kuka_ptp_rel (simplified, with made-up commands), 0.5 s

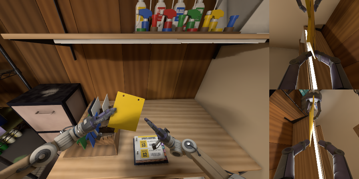R joints 21 15 -28 60 -50 71 -48, 404 -82 1116, 23 69 69, -87 -18 47, 24, tips 0 -20 146, 0 20 146. L joints 24 44 -49 108 4 28 -10, 421 89 1190, 38 -85 36, 86 19 -47, 0, tips 0 7 145, 0 -7 146. Torso joints 611. Base. Head -2 32. Camera 105 -2 1502, 85 -3 -53, -3 -100 0

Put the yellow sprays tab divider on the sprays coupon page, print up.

R: PTP_REL {A1 -0.03, A2 0.02, A3 0.15, A4 0.13, A5 -0.04, A6 -0.11, A7 0.09}
R: GRIP(24.3)
L: PTP_REL {A1 0.08, A2 -1.10, A3 -0.53, A4 -0.96, A5 -0.29, A6 2.16, A7 0.11}
